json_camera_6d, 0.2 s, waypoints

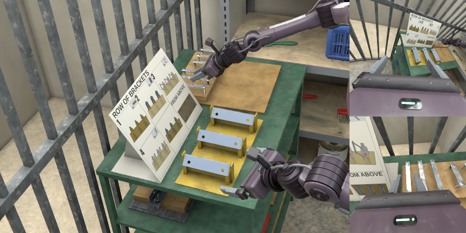R 82 -161 1988, -69 36 63, 34 -61 72, 34. L 159 135 1252, -49 1 87, 59 -73 34, 110. Base. Camera 1238, -9 -78 -62
{"right": {"position": [0.082, -0.161, 1.988], "rotation": [-0.643, -0.706, -0.297, 0.340, -0.611, 0.716], "gripper": 0.034}, "left": {"position": [0.159, 0.135, 1.252], "rotation": [-0.643, -0.681, -0.349, 0.589, -0.732, 0.342], "gripper": 0.110}, "base": [0.000, 0.000, 0.000]}

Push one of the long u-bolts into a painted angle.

{"right": {"position": [0.079, -0.158, 1.992], "rotation": [-0.644, -0.705, -0.297, 0.340, -0.611, 0.715], "gripper": 0.034}, "left": {"position": [0.159, 0.135, 1.252], "rotation": [-0.644, -0.681, -0.349, 0.589, -0.732, 0.342], "gripper": 0.110}, "base": [0.000, 0.000, 0.000]}
